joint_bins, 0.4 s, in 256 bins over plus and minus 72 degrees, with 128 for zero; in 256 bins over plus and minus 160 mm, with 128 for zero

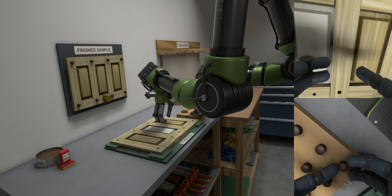R joints 1 -27 120 -33 -63 -129, 352 -286 12, 5 -5 -100, -71 71 -7, 12, tips 0 -15 129, 12 14 130, -12 14 130. L joints -28 0 102 41 -78 118, 421 -62 49, 2 -14 -99, 0 -99 14, 36, tips 0 27 129, 12 -26 130, -12 -26 131. Torso joints 716. Base. Camera 3 678 320, 56 -81 -19, -83 -55 -9

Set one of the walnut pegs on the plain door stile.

129 128 128 128 128 127 6 128 128 128 128 128 128 128 124 128 128 128 128 128 128 128 73 128 128 128 128 128 128 128 128 128 128 128 128 128
